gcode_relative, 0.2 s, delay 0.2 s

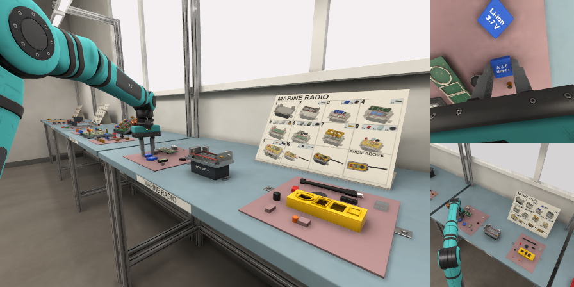R 605 592 17, 0 0 -100, -100 5 0, 31. Camera 277 -254 216, 64 75 -18, 76 -65 -1

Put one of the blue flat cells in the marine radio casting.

G91 G1 X0.9 Y-4.3 Z21.3 A-0.2 B0.1 C-2.5 S19.1
